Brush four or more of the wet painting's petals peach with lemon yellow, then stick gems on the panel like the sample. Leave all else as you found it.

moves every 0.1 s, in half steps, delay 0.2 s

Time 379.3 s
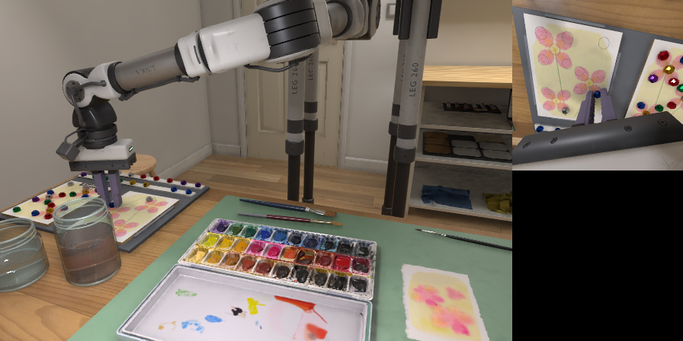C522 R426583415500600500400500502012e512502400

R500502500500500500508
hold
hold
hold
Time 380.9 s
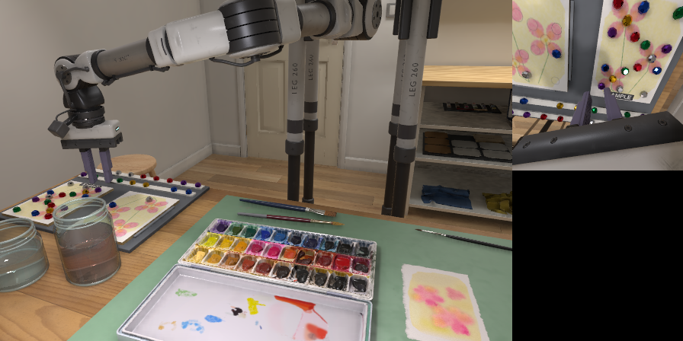C522 R413578436500600500400500502023e498501411

R457512571
R474516543
R490510519
hold
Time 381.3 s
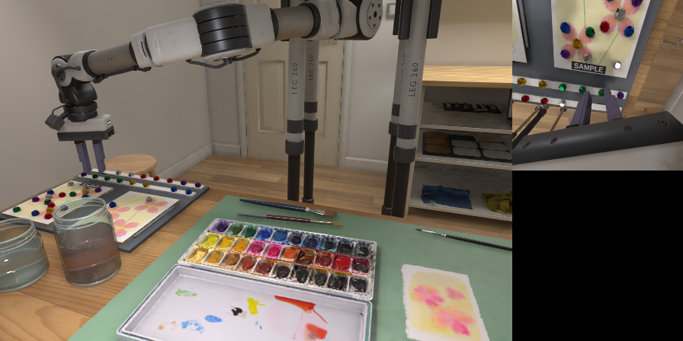C522 R402580455500600501400500503023e486503424

hold
hold
hold
R498512498498498500500
R499520496498498500476
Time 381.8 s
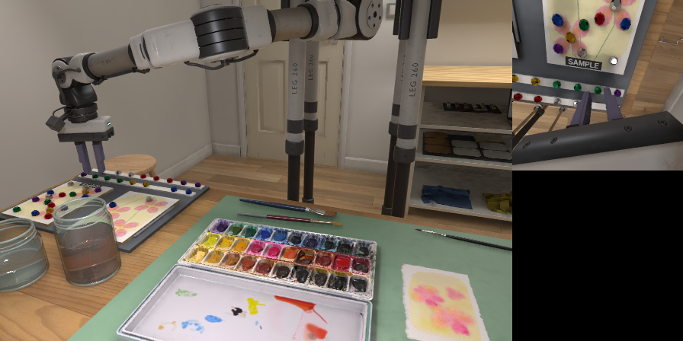C522 R401580456500600501400500503023e484504426

R498518498
hold
hold
R500500500
